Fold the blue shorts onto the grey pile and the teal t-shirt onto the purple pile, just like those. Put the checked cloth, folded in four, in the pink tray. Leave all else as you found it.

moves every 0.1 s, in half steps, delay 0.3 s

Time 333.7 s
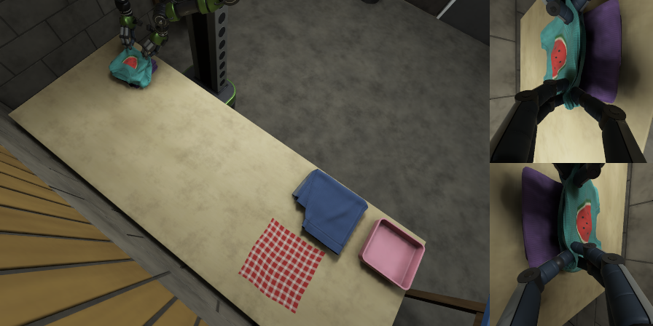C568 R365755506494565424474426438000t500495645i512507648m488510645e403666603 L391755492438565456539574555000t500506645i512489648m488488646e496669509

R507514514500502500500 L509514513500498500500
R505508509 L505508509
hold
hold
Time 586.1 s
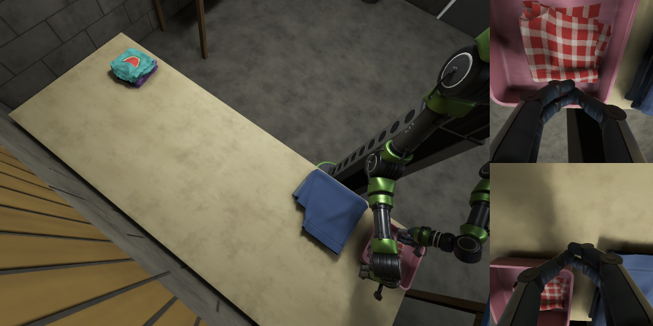C568 R641749228496600495411499545000t500496645i512504646m488504646e643692324 L690754265494600504420492559000t500504643i512496646m488496646e761693320

R505500509499492502500 L504500497
R508500515497486501500 L505502494499498502500
R515502525495476502500 L508504488501496503500
R519502531495470502500 L511504485502496505500
R521504534495464502500 L513504482502496505500
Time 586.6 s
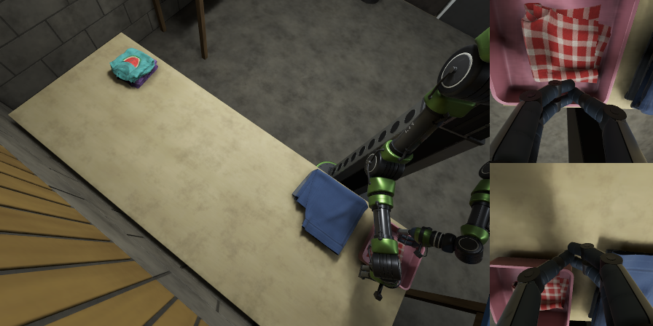C568 R641749228496600494410499543000t500496645i512504646m488504646e643693325 L691754264494600504420493559000t500504643i512496646m488496646e761693320

R521502534496464500500 L513504482501496507500
R521504534496464500500 L511506481501496507500
R521502534493464501500 L511506481502496505500
R523504535493462501500 L511506481504496506500
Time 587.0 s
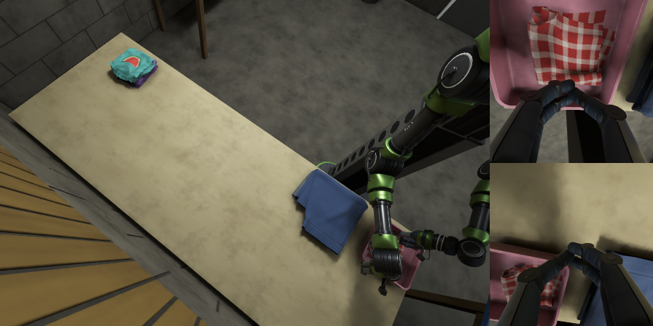C568 R644749233496599490403499525000t500496645i512504646m488504646e644694329 L692755261491599505418489557000t500504643i512496646m488496646e759693320

R523504535495462502500 L513506482502496505500
R521502534495464502500 L513506482502496505500
R521504536495464502500 L513506482502496505500
R521504534496464500500 L514504480501496507500
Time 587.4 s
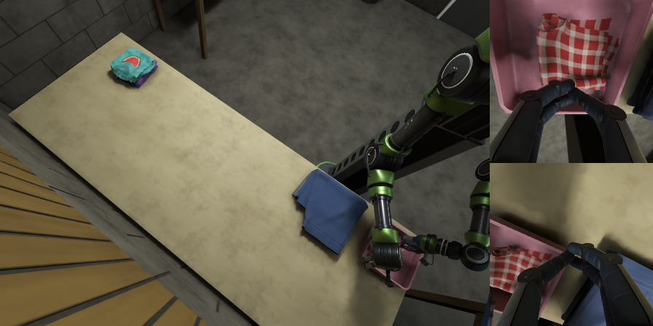C568 R648750239498599485400499503000t500496645i512504646m488504646e645695334 L694756257486599506418485555000t500504643i512496646m488496646e757694320

R521504534496464500500 L513504482501496507500
R525508532495464502500 L509506485502496505500
R526510530494464504500 L505510489
R527516526496462505500 L503512493
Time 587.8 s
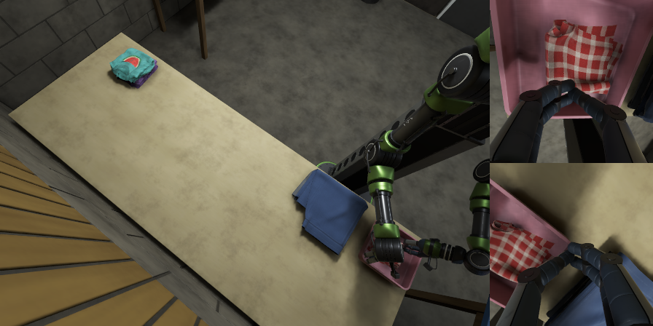C568 R652751244500598482401497484000t500496645i512504646m488504646e646695337 L696757254483598507417482553000t500504643i512496646m488496646e755694319

R528518524496462505500 L502512496501500498500
R529520523496464505500 L501512498
R532520522496464505500 L499512497503500499500
R532520522496464505500 L501512498
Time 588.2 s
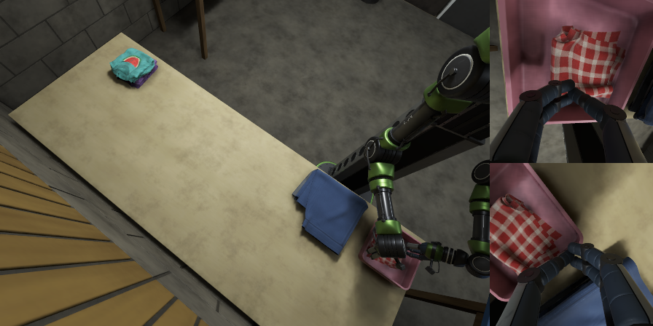C568 R657753250503598479409494459000t500496645i512504646m488504646e647695340 L697759252480598508417479551000t500504643i512496646m488496646e754694318

R532520522496464505500 L501512498
R531520523496464505500 L501512498501500498500
R531520523496464505500 L500514500
R531520523496462505500 L498512499
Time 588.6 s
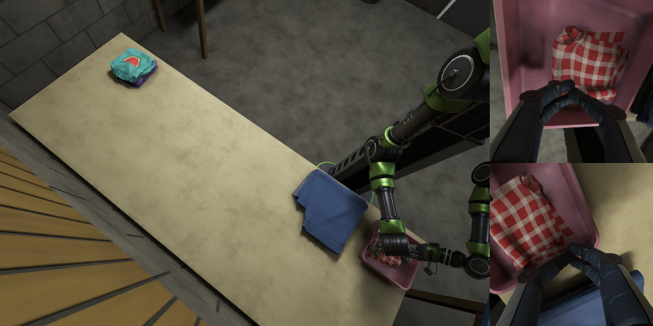C568 R662757253505597477420490440000t500496645i512504646m488504646e647695342 L697761251481598509416479551000t500504643i512496646m488496646e753695316

R530520521494464504500 L498512499
R525516518496470503500 L499510497502500501500
R517512515497478501500 L501508498
R511506510499486502500
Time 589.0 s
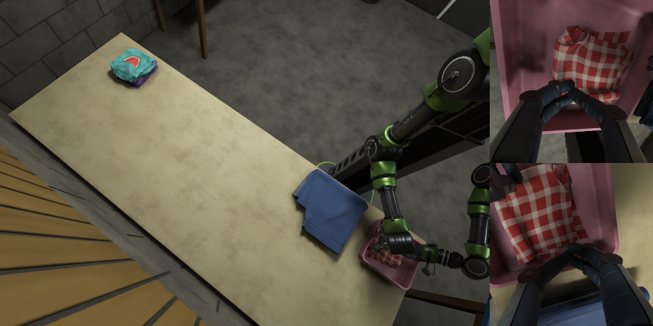C568 R668761257508597476436486424000t500496645i512504646m488504646e648696343 L697763250482598510416479551000t500504643i512496646m488496646e753695315

hold
hold
hold
R502502501 L501502503
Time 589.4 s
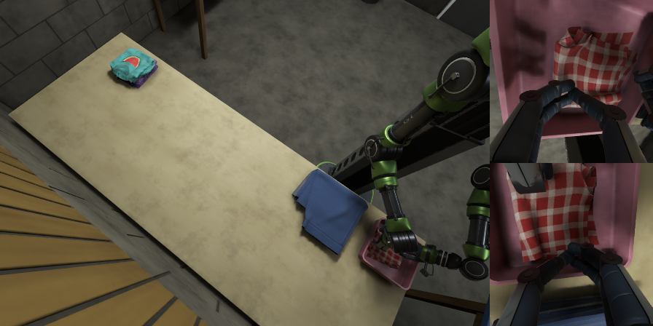C568 R671763259510597476447484417000t500496645i512504646m488504646e648696343 L697765250482598511416479551000t500504643i512496646m488496646e752695314

R500508500 L499506502
R499514502 L499510502
R499518502 L500512500
R499520502 L501514503
R499520502 L501514503
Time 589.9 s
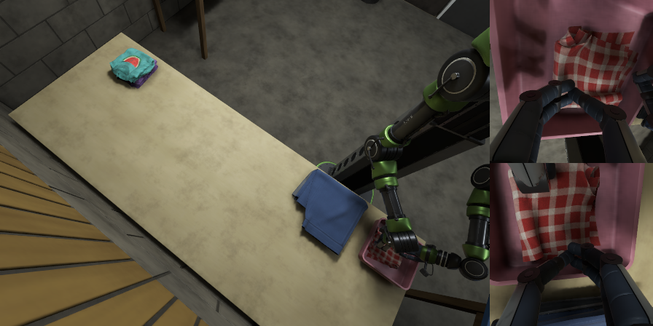C568 R671764259509597476447484417000t500496645i512504646m488504646e648696343 L697766250482598511416479550000t500504643i512496646m488496646e752695314

R501520503 L501514503
R500520504 L499514502t500497499i500503499m500503499
R501520503 L499514502t500488494i500509495m500510495
R498520504 L499514502t500480488i500516491m500516491
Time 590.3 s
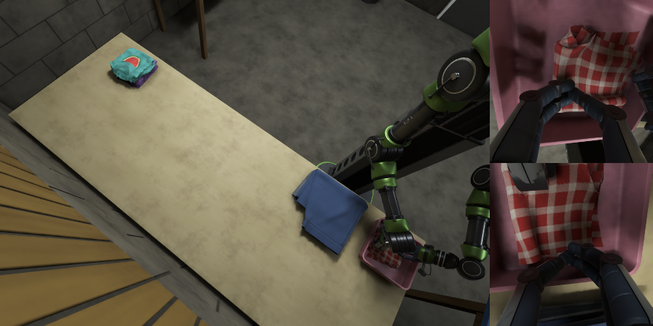C568 R671767259509597476447484417000t500496645i512504646m488504646e648695342 L697768250482598511416479550000t500504643i512496646m488496646e752695313

R499518502 L502512501
R499514502 L502510501
Lt500484490
Rt500505498i500494498m500496498 Li500515492m500515492
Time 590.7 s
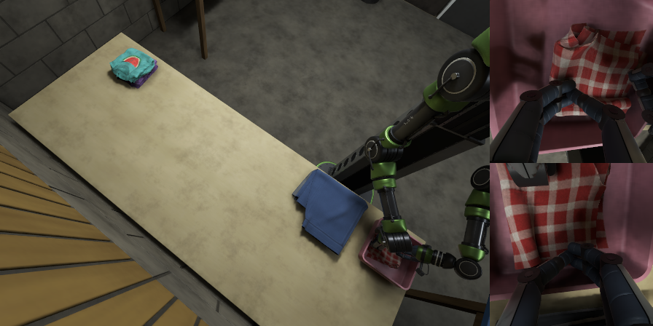C568 R671771259509597476447484417000t500496645i512504646m488504646e648695342 L697771250482598511416479551000t500500642i512498645m488498645e752695312

Rt500513493i500487494m500489495
Rt500520487i500481490m500483491
hold
hold
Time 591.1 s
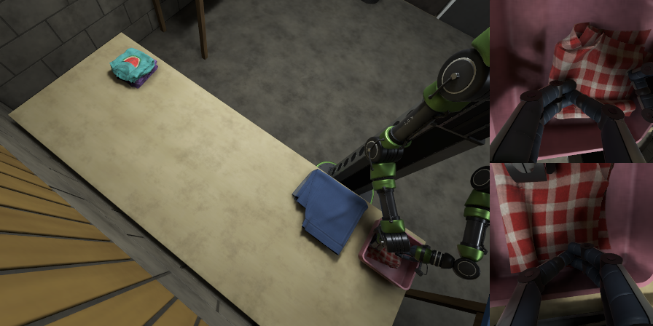C568 R671772259509597476447484417000t500496644i512503646m488504646e648695342 L697772250482598511416479550000t500500642i512498645m488498645e752695312

R499500502 L499502502
R500502500t500517490 L499504502
hold
hold
hold
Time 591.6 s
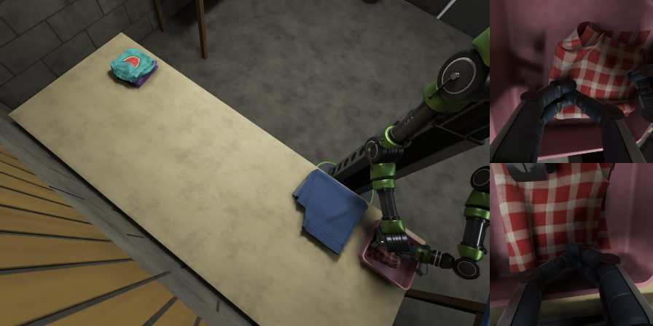C568 R671773259509597476447484417000t500499642i512501645m488502645e648695342 L697772250482598511416479550000t500500642i512499645m488499645e752695312

R500502500
R499502497
R496500494
R495500491m500487493
R494500489
R494500489
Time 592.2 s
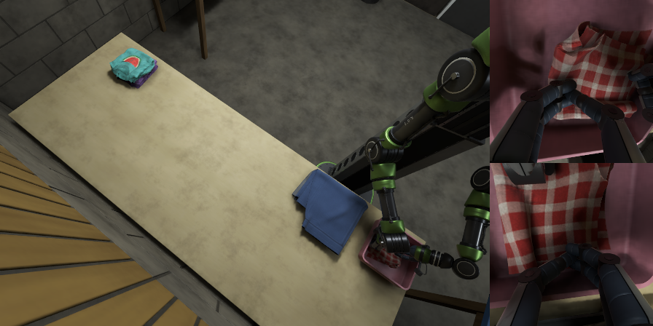C568 R670773259509597476447484417000t500499642i512501645m488501644e648695341 L697773250482598511416479550000t500500642i512499645m488499645e752695312

R494500489
R494500489
R494500489t500512494i500488494m500491496
R494500489t500507497i500493497m500495498
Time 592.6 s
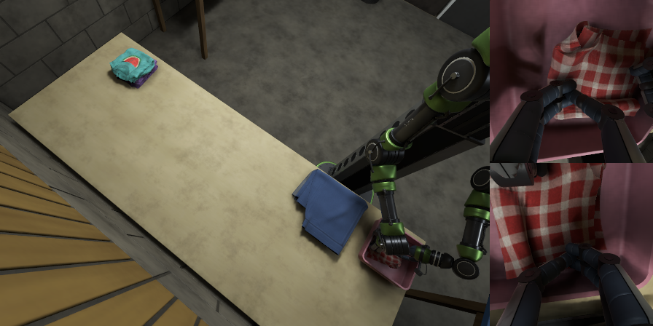C568 R669773256509597476447484417000t500499642i512501645m488501644e648695339 L697773250482598511416479550000t500500642i512499645m488499645e752695312

R495500491t500508496i500492496
R496502494t500511494i500490494m500492496
Rt500513492i500488493m500490495
Rt500515491i500486492m500489494
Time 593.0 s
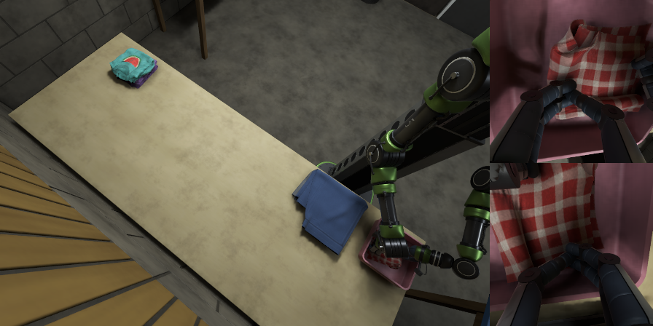C568 R668773254509597476447484417000t500498643i512501646m488502645e648695336 L697773250482598511416479550000t500500642i512499645m488499645e752695312

Rt500517490i500484492m500487494
Rt500517489i500484491m500487493
hold
R499500502m500487493
R499494502t500517490 L501494503
R501484503 L501488503
R501472503t500514492i500487493m500489494 L502478501
R503462504t500515491i500486492m500488494 L502470501
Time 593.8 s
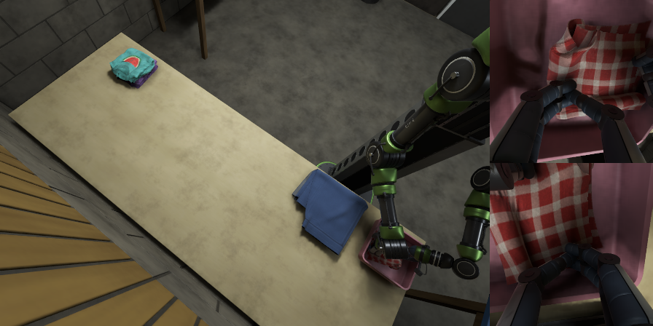C568 R668773254509597476447484417000t500499642i512500645m488501644e648695336 L697773250482598511416479550000t500500642i512499645m488499645e752695312

R501458507498500499500t500517490i500484491m500487493 L502466501501500498500
R499458511496502498500 L500464500
R494460517496506500500i500486492 L501464498499502497500
R490464522493508501500 L502462496
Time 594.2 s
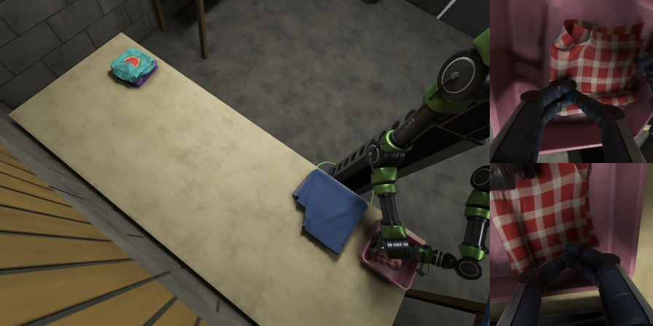C568 R668768254509597476447484417000t500499642i512500645m488501644e648695338 L697769250482598511416479550000t500500642i512499645m488499645e752695313

R488464525491508500500 L503462495t500489494i500510495m500510495
R489466528491508500500t500512493i500490494m500490495 L503462493498500499500t500495498i500505498m500505498
R489466528491508500500t500505497i500495497m500496498 L503462493t500501500i500500501m500500501
R489466528491510500500t500499500i500500499m500501500 L503460495499500497500t500504502i500498501m500498501
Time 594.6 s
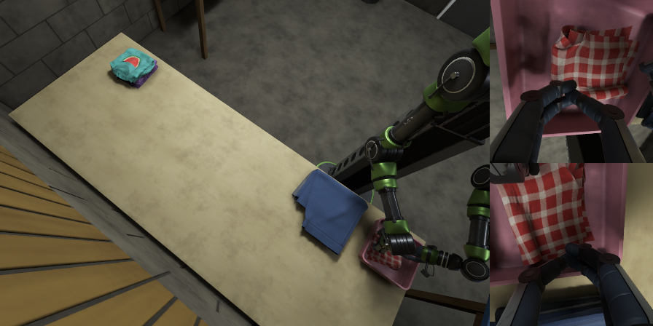C568 R667761257508596472444481419000t500500642i512500645m488501644e648696345 L698762249483598510416480551000t500500642i512499645m488499645e752695314

R487466527491510500500t500496501i500502500m500503501 L501460494499500497500t500503501
R487468527491508500500 L501462494499500497500
R490472522493508501500t500498501i500501501m500502501 L503468495i500499500m500499500
R493478519495506502500 L502476496
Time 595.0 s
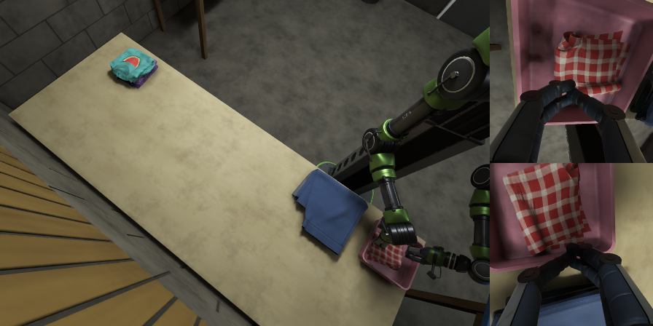C568 R665755261507594467440477423000t500497643i512502645m488503645e647696354 L698756248484598510416481551000t500503643i512497646m488497646e752695314

L503486499
R499494506 Lm500499500
hold
Li500499500
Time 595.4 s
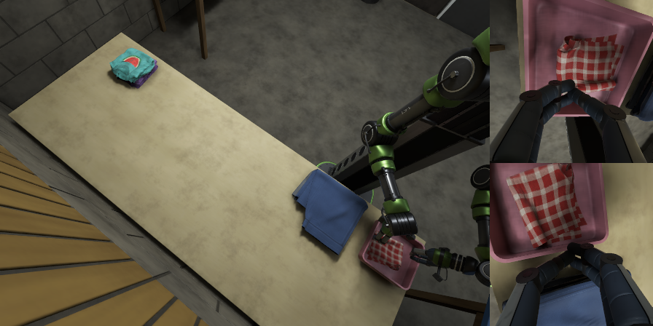C568 R663750265505593462437474427000t500496643i512503646m488504646e647695359 L698750247485598509416482551000t500503643i512496646m488496646e752695313

Rt500498500i500501500
R499498502498500499500t500497501i500502500m500502501 L499498502498500499500t500503501i500498501m500498501
R498496504t500482506i500518506m500518506 L501496503t500518506i500482506m500482506
R497492507t500455509i500545508m500545508 L503494504496502498500t500545509i500451507m500451507
R494488508497502501500t500435501i500564501m500565500 L505490504496504500500t500561504i500445504m500445504
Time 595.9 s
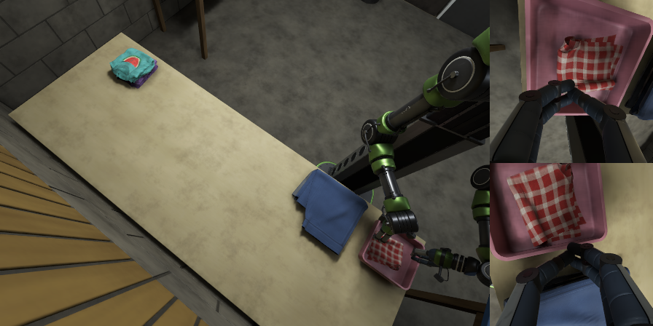C568 R663750265505592462437473427000t500496643i512503646m488504646e647695359 L699750246485598509416482551000t500503643i512496646m488496646e752695313

R492484512t500448496i500548497 L506486505493504501500t500551498i500450496m500449496
R491482514496504503500t500468493i500533493m500531493 L508482506493504501500t500534493i500468493m500468493
R491480514i500515495 L508482506493506501500t500515494i500483494
R491480514496502500500m500505498 L508482506493506501500i500493497m500494497
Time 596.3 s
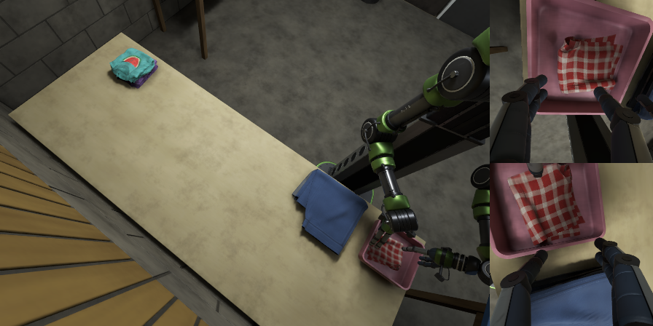C568 R662748266504592461436472428108t500436649i512560652m488562651e647695361 L699748247485599507417484553102t500561651i512442653m488441653e752695314

R490480513496502500500t500499500 L506484505493506501500
R490480513495502502500 L506484505493504501500
R490480513496504503500t500501500i500500499m500500499 L506484505493506501500t500499500i500501499m500500499
R491482514496504503500 L508482506493506501500
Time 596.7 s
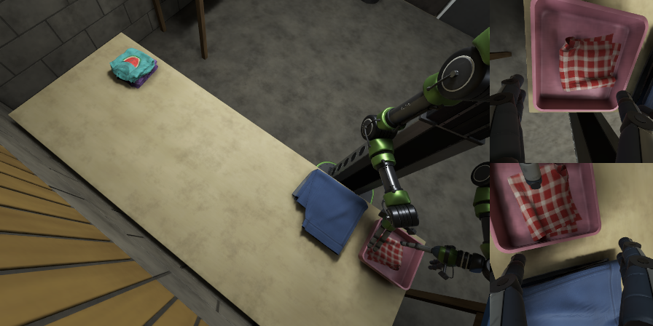C568 R660745268503591459435471429126t500424645i512574647m488574647e647694364 L700746247485599503419485556126t500575645i512426647m488426648e753695316

R491482514 L508482506494506499500
R490482513496502500500 L508484506494504499500i500499500
R490480513496502500500 L506484505491504500500
R489480515496502500500 L506484505491506500500
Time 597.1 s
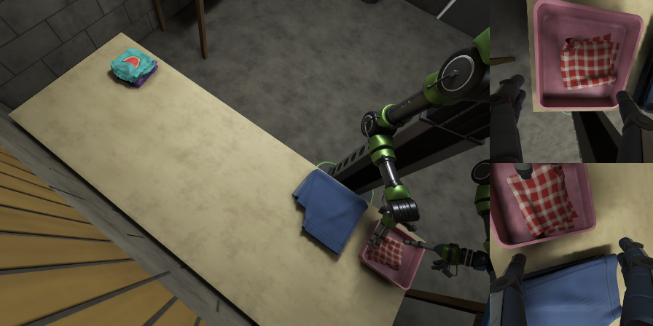C568 R658742270501590457434468432126t500425645i512574646m488574646e648694368 L702743248484599499421488560126t500575645i512427646m488426647e754694319

R490480513496502503500 L506482505493506501500
R490482513496504503500 L508482506493506501500
R491482514 L508484506493504501500
R491482514497504501500 L509484504493504501500
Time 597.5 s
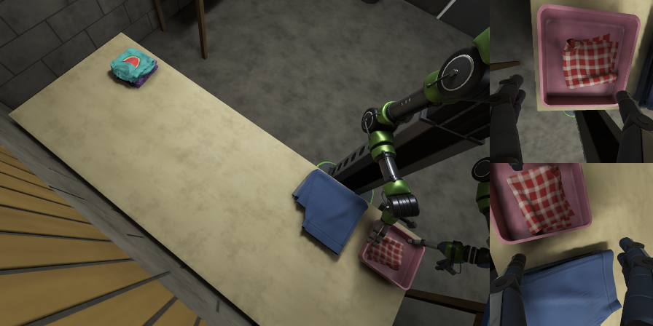C568 R656738272500589455434466433126t500425645i512574646m488574646e648693371 L703740248484599495423491563126t500575645i512426647m488426647e755694321

R490480513495502502500 L507484503493506501500
R490480513495502502500 L507482503493506501500
R490480513495502502500 L506484505494506499500
R490480513 L508484506494504499500
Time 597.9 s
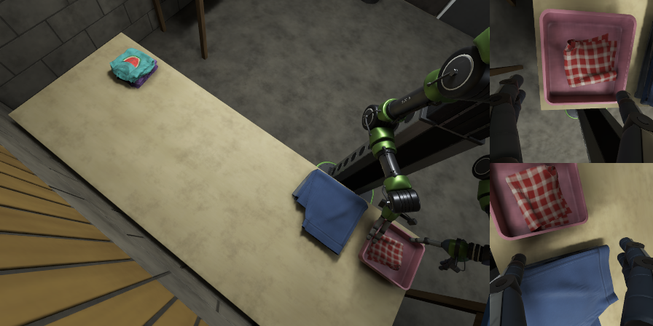C568 R655735274498588453433464435126t500425645i512574646m488574646e649692374 L704737249483598491425493566126t500575645i512426647m488426646e755693323

R490482513497504501500 L508484506493506501500
R491482514497504501500 L508484506491506500500
R491482514496504503500 L507484503491506500500
R490480511495502502500 L507484503493504501500
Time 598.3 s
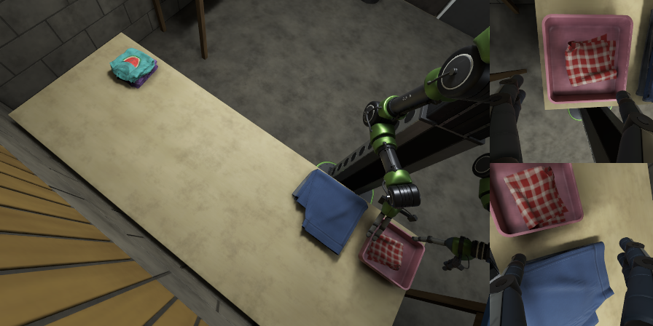C568 R653731276497587451432462437126t500425645i512574646m488574646e650691377 L705734250482598488427495568126t500575645i512426647m488426646e756693325

R490480511 L507482503493504501500
R490482513497502501500 L506484505493504501500
R490482513497504501500 L506484505493506501500
R490482513496504503500 L506484505493506501500
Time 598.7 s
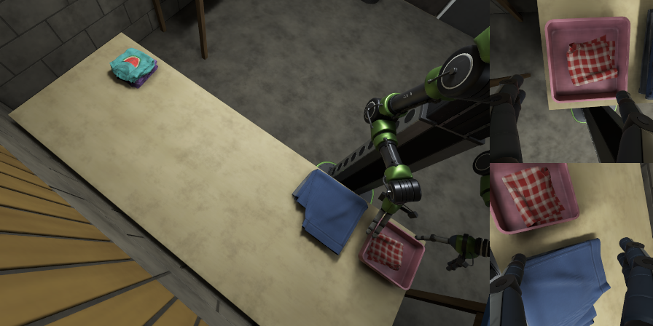C568 R651728278496586449431460439126t500425645i512574646m488574646e651690380 L707731250481597483429498571126t500575645i512426647m488426646e756692328

R490480513495504502500 L507484503494506499500
R491480514 L507484503494506499500
R490480513497502501500 L509484504493504501500
R490480511497502501500 L508484506493504501500
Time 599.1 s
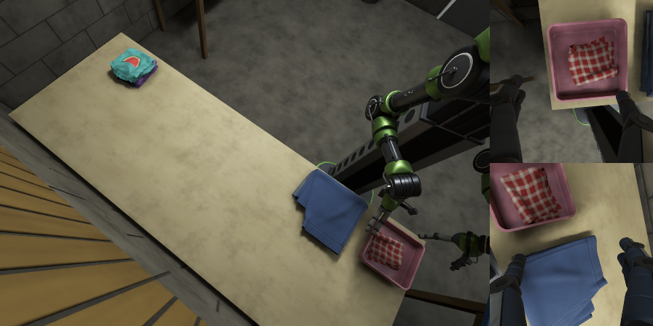C568 R649725280494585447431458442126t500425645i512574646m488574646e653689383 L708728251480596480432501573126t500575645i512426647m488426646e757691330

R490482511496502503500 L508482506491506500500
R491482514495504502500 L506484505491506500500
R490482513 L507484503493506501500
R490482513496504500500 L507484503493504501500
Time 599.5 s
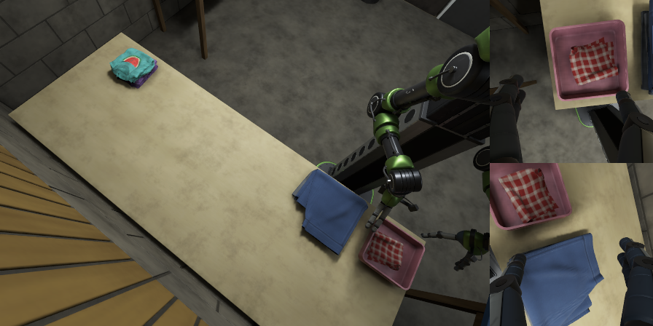C568 R647721282492583445430457443126t500425645i512574646m488574646e654688385 L709726251479595476434505575126t500575645i512426647m488426646e757691332

R490480511497502501500 L507484503493506501500
R490482513496502503500 L506484505493506501500
R490482511496502503500 L507484503494506499500
R491484509 L507486503494504499500
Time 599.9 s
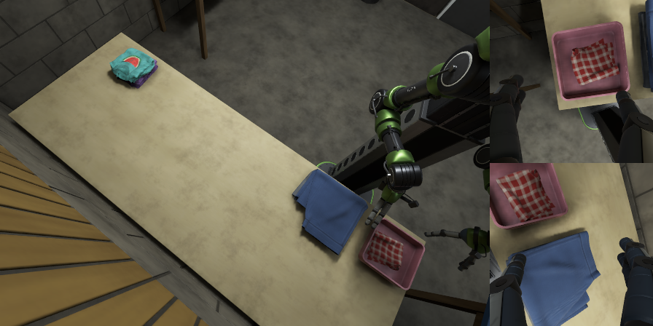C568 R645718284491582443429455446126t500425645i512574646m488574646e656687387 L710723252478594472437508577126t500575645i512426647m488426646e757690334

R494488508497502501500 L505490503
R496492505
L502498501
hold
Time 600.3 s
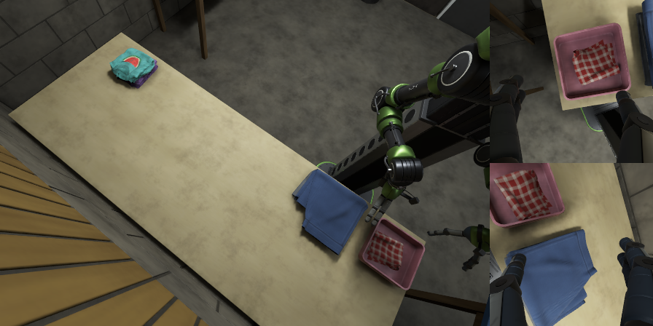C568 R644715286489581442429453447126t500425645i512574646m488574646e658686389 L711720252477592470439511578126t500575645i512426647m488426646e757689336

hold
hold
hold
R500502500 L500500500
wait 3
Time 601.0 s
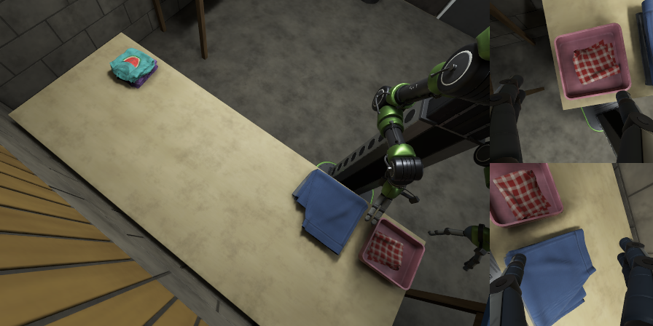C568 R643715286489581442429453448126t500425645i512574646m488574646e659685389 L711720252477592469439511578126t500575645i512426647m488426646e757689336

hold
L500500500
hold
hold
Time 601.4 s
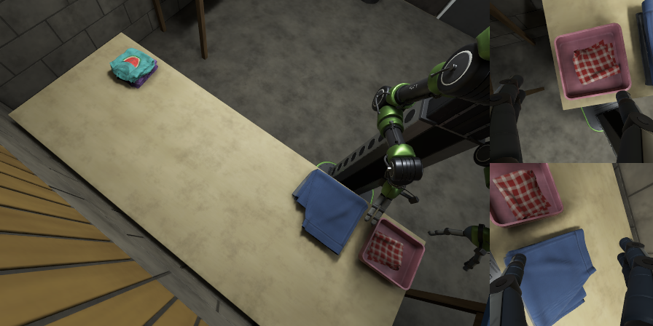C568 R643715286489581442429453448126t500425645i512574646m488574646e659685389 L711720252477592469439511578126t500575645i512426647m488426646e757689336

hold
hold
hold
hold
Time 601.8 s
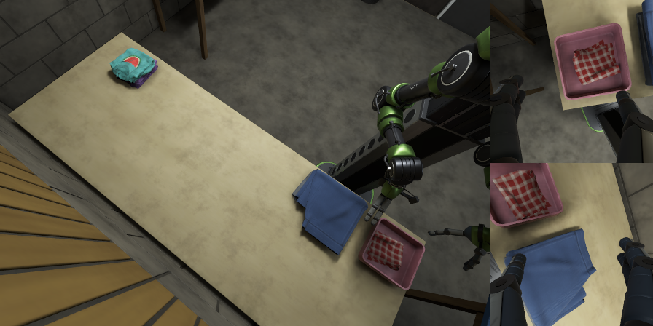C568 R643715286489581442429453448126t500425645i512574646m488574646e659685389 L711720252477592469439511578126t500575645i512426647m488426646e757689336

hold
hold
hold
hold
